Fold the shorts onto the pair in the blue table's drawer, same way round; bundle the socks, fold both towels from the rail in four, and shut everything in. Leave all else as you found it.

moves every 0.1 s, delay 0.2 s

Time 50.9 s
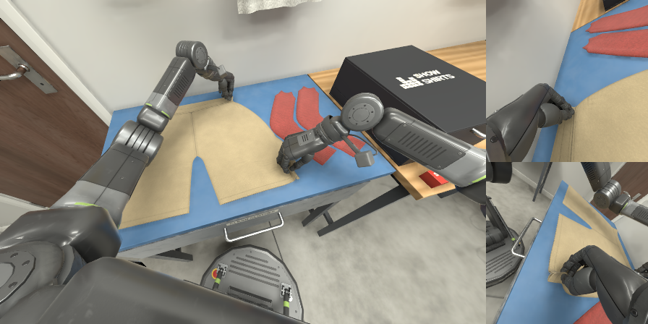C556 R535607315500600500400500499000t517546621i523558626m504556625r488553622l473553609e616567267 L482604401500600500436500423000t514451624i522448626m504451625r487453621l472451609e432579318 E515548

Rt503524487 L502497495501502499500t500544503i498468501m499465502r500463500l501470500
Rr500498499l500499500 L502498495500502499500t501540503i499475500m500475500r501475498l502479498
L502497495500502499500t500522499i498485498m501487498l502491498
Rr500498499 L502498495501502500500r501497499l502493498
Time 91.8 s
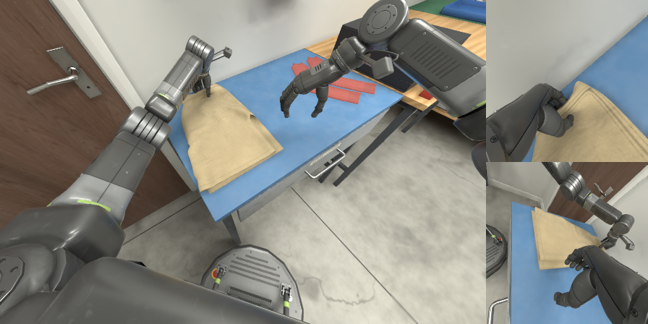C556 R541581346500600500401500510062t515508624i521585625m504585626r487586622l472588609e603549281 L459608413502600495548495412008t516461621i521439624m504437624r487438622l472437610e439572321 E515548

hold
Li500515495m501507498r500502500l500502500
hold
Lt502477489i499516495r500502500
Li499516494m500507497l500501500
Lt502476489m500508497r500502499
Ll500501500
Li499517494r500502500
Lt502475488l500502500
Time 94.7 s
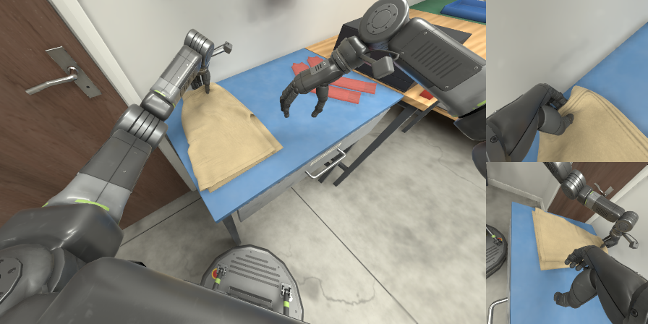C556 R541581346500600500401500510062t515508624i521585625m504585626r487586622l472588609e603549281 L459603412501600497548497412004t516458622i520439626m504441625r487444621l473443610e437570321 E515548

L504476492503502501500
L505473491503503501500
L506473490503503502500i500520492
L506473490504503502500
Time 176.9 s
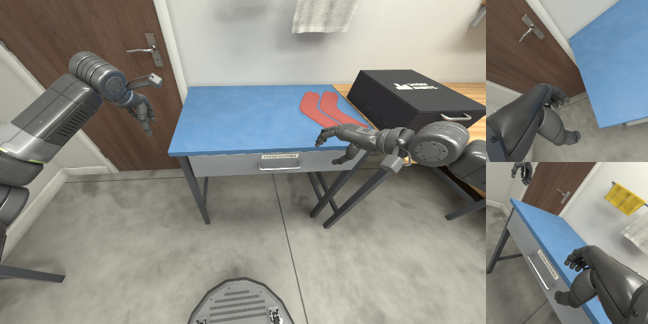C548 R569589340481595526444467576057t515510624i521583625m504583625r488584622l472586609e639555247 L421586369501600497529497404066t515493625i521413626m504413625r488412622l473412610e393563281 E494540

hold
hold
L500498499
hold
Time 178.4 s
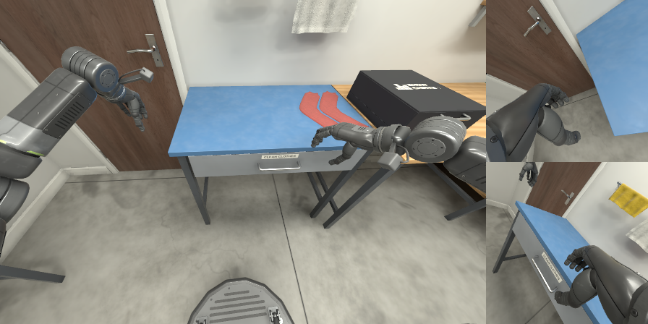C548 R566588340480595524442469575057t515510624i521583625m504583625r488584622l472586609e638558250 L415585373501600497533497406066t515493625i521413626m504413625r488412622l473412610e393561282 E494540

R463503502495497508500e488522527
R455501502494495507500e484522534
R447500500494494507500e479521539
R439498498494492506500e474518544
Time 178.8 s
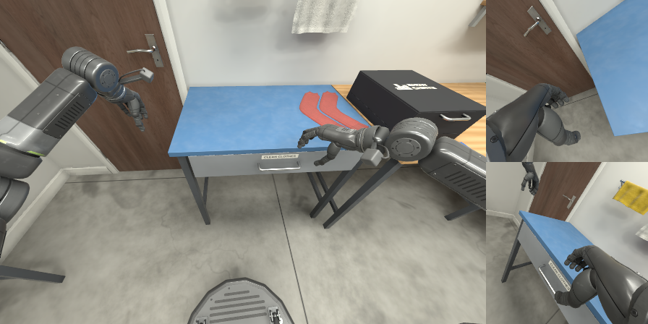C548 R554591341470594517443468576057t515510624i521583625m504583625r488584622l472586609e635566258 L415586373501600497533497406066t515493625i521413626m504413625r488412622l473412610e393561282 E494540

R434495494494491504500e469513547
R430492489495490502500e463507550
R428490485496489499500e459500551
R430489481497489497500e455492549
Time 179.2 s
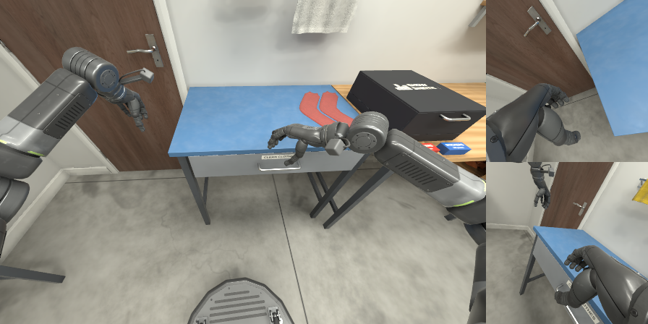C548 R529590340461592504437471572057t515510624i521583625m504583625r488584622l472586609e624574276 L415586373501600497533497406066t515493625i521413626m504413625r488412622l473412610e393561282 E494540

R432489476499489494500e452484546
R439491474501490492500e452479539
R445493472502491491500e452475534
R453495473504493491500e454472527
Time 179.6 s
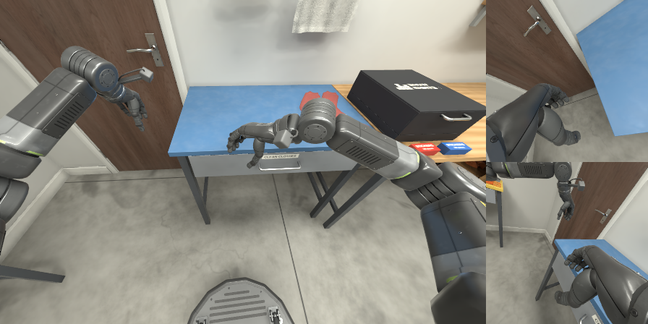C548 R499586331466594494425477562057t515510624i521583625m504583625r488584622l472586609e606570297 L415585373501600497533496406066t515493625i521413626m504413625r488412622l473412610e394561281 E494540

R460497474505494490500e456471522
R469498478505495490500e461473515
R475500481506496491500e466476511
R481500484506497493500e472479507
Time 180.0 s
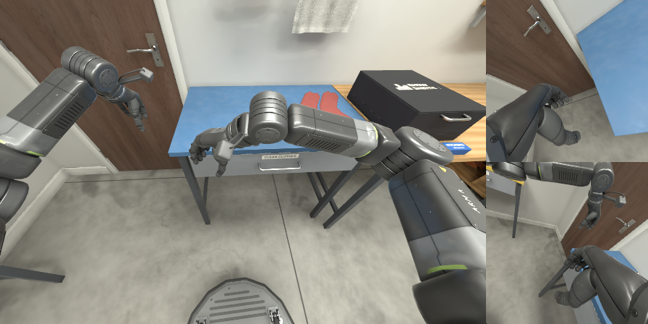C548 R479585320481598495416486552057t515510624i521583625m504583625r488584622l472586609e586559309 L415585373501600497533497406066t515493625i521413626m504413625r488412622l473412610e394561281 E494540

R488501488504498495500e480484504
R493499493503499497500e487489502
R497499496
hold
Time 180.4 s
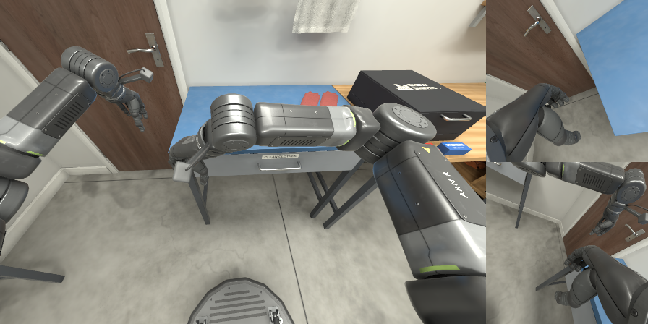C548 R470586314492600502412492547057t515510624i521583625m504583625r488584622l472586609e574549313 L415585373501600497533496406066t515493625i521413626m504413625r488412622l473412610e394561281 E494540

R501499499500500500500
hold
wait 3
R503498499
hold
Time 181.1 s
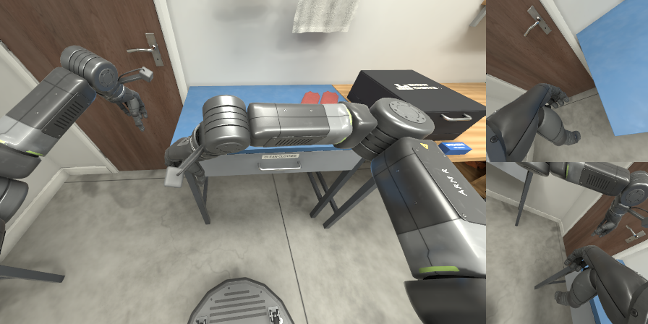C548 R469586313494600503412493547057t515510624i521583625m504583625r488584622l472586609e572548313 L416585373501600497533496406066t515493625i521413626m504413625r488412622l473412610e394561281 E494540

hold
R501499499
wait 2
B503499497
B510496491
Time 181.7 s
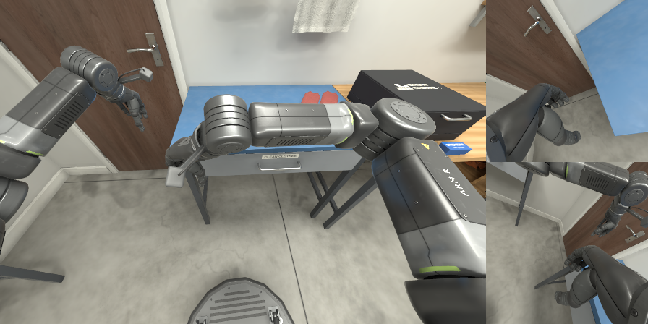C548 R470585313494600503412493547057t515510624i521583625m504583625r488584622l472586609e572548313 L415585373501600497533496406066t515493625i521413626m504413625r488412622l473412610e394561281 E494540

B518492483
B525489476
B532486469
B538483463
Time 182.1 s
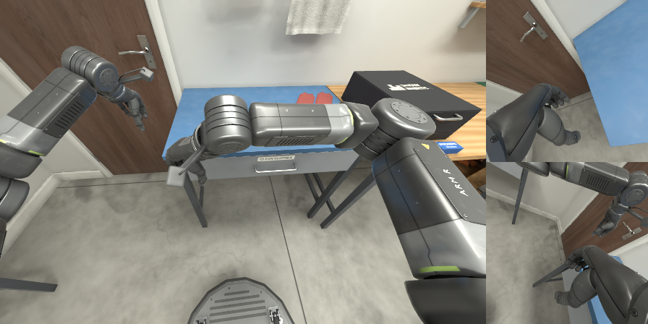C548 R470585314494600503412493547057t515510624i521583625m504583625r488584622l472586609e571548313 L416585373501600497533497406066t515493625i521413626m504413625r488412622l473412610e394561280 E494540

B543480458
B548478454
B552476450
B555474446
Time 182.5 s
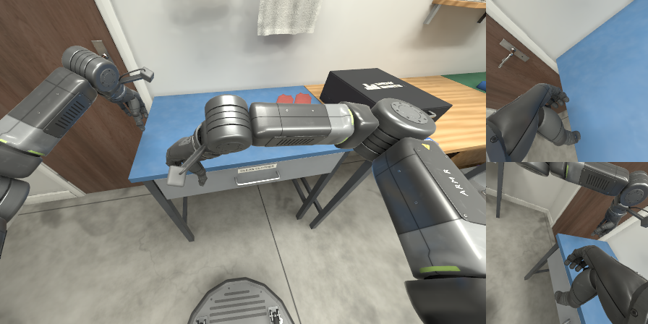C548 R470585314494600503412493547057t515510624i521583625m504583625r488584622l472586609e570548312 L416585373501600497533496406066t515493625i521413626m504413625r488412622l473412610e393561277 E494540

B558472442
B559472442
B560472442
B559472442
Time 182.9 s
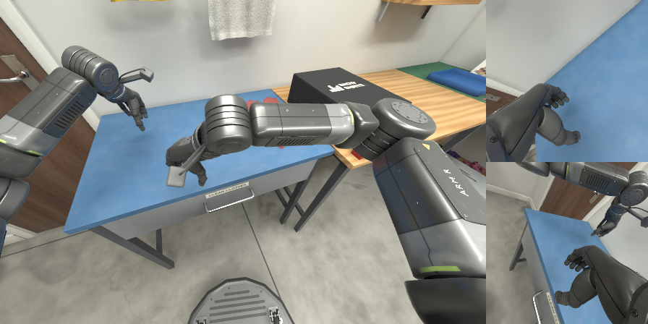C548 R470585313494600503412493547057t515510624i521583625m504583625r488584622l472586609e570548311 L416585373501600497533496406066t515493625i521413626m504413625r488412622l473412610e392561276 E494540

B558472443
B556473445
B552476449
B549477452
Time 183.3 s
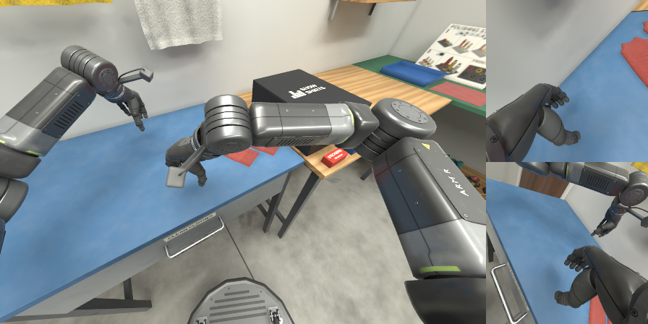C549 R470585313494600503412493547057t515510624i521583625m504583625r488584622l472586609e570548311 L416585372501600497533496406066t515493625i521413626m504413625r488412622l473412610e392561276 E494540

B544480457
B538483463
B532486468
B526488474
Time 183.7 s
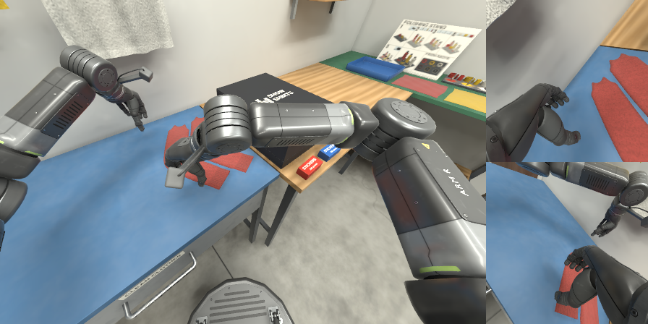C549 R470585313494600503412493547057t515510624i521583625m504583625r488584622l472586609e570548311 L415585372501600496533496406066t515493625i521413626m504413625r488412622l473412610e392561277 E494540

B519492482
B512495490
hold
hold
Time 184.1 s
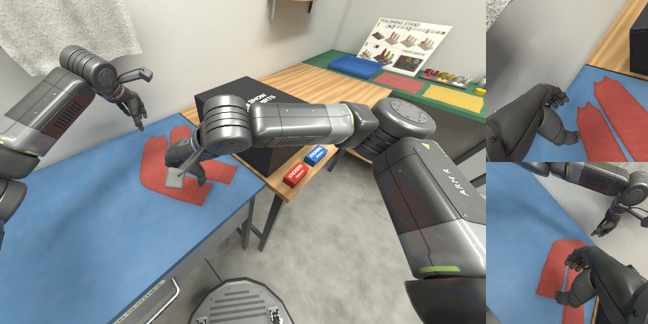C549 R469585313494600503412493547057t515510624i521583625m504583625r488584622l472586609e571548312 L415585372501600496533496406066t515493625i521413626m504413625r488412622l473412610e393561279 E494540

hold
hold
hold
hold
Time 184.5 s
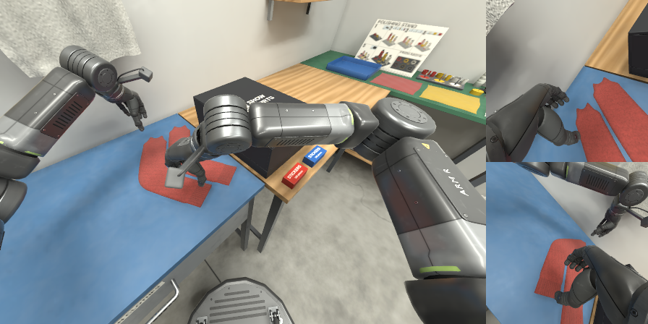C548 R470585313494600503412493547057t515510624i521583625m504583625r488584622l472586609e572548313 L415585372501600497533497406066t515493625i521413626m504413625r488412622l473412610e394561282 E494540

hold
hold
hold
R501499499 E510504
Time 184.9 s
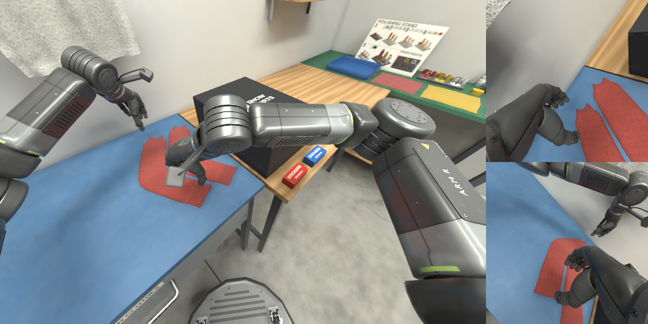C548 R470585313494600503412493547057t515510624i521583625m504583625r488584622l472586609e572548313 L416585372501600497533496406066t515493625i521413626m504413625r488412622l473412610e394561281 E494540

E533511
E558520
E570523
L501499499 E559520
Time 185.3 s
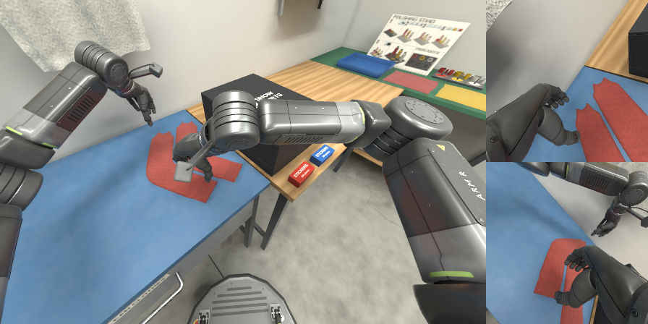C550 R476585316494600504415493553057t515510624i521583625m504583625r488584622l472586609e578547308 L426585379501600497526496404066t515493625i521413626m504413625r488412622l473412610e398561289 E498541

hold
hold
hold
hold
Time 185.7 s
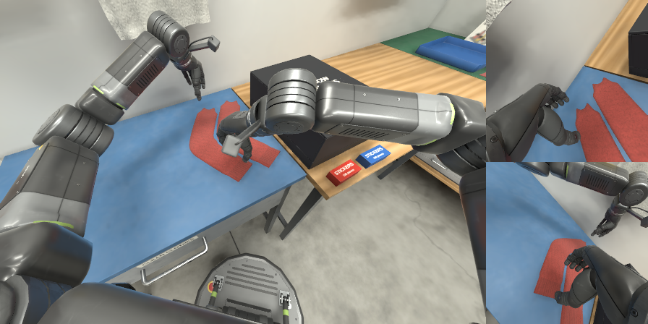C554 R496584321495600505430493571057t515510624i521583625m504583625r488584622l472586609e594546290 L462584393500600496503496400066t515493625i521413626m504413625r488412622l473412610e414559313 E511546

hold
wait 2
R502514502500499500500 L501514504
R504530504500498500500 L500529509
R505538506499497500500 L500538511499500500500
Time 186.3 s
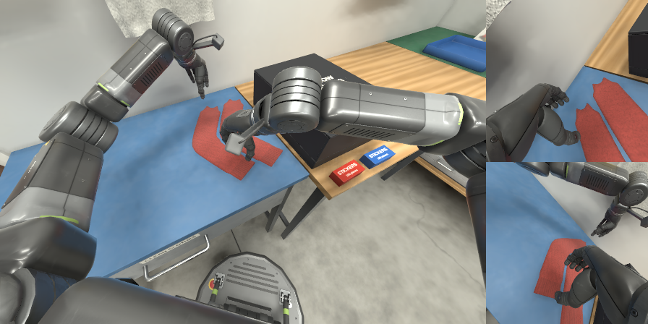C554 R497584321495600505430493571057t515510624i521583625m504583625r488584622l472586609e594546289 L464584394500600497502497400066t515493625i521413626m504413625r488412622l473412610e415559314 E512546

R504535506500497499500 L501534510499499500500
R502526502 L500526505
R501518499500499500500 L500517500
R500513498 L500512498
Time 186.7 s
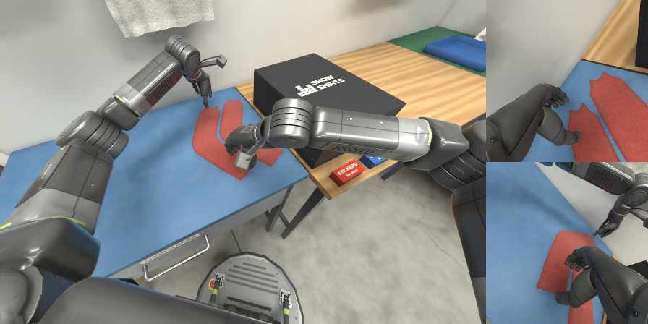C555 R498600323496600504428494569057t515510624i521583625m504583625r488584622l472586609e595555288 L463600399500600495503495400066t515493625i521413626m504413625r488412622l473412610e417565314 E512546

R501512499 L501512498
R501509499e500503500 L501510499
R501507499 L501506500
R500506499 L500505499
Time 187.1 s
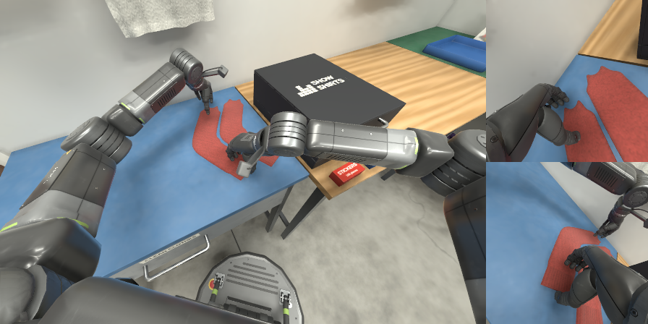C554 R498606324496600504427495568057t515510624i521583625m504583625r488584622l472586609e596560288 L463606399500600495503495400066t515493625i521413626m504413625r488412622l473412610e418569313 E512546

R500504499 L501504498
R500502499 L501502498
R501502499
R501502499t501501500
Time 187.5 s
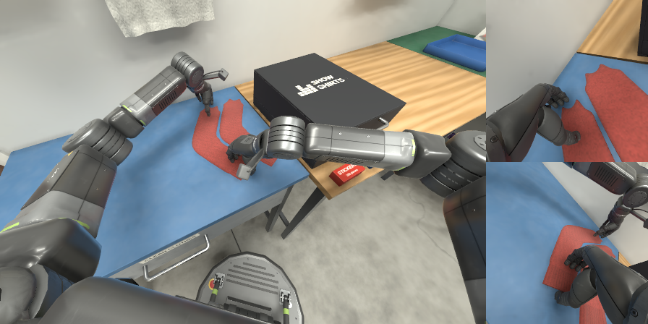C554 R498608324496600504427494568058t514510624i521583625m504583625r488584622l472586609e595560288 L463608399500600496503496400066t515493625i521413626m504413625r488412622l473412610e418570313 E512546

Li500501499
Rt501502500i500498500m500498500r500498500l500498500 Lt500498500m500503500r500502500l500500499
R500502500t501506500i500497500m500499500r500494500l500494500 L500501498t500497500m500501500r500505500l500503500
R499502500501500501500t501511500i500495500m500498500 L500501497t501490500i500504501m500503500r500506500l499503499
R499502501t502520498i499491499m500496499r500496500l500496500 L501501496t501480498i500509501m500507500l499501499
R499502501t502522497i499491499m500495499r500498500l500498500 L501501495t501478497i500511500m500509500r500503500l499501498
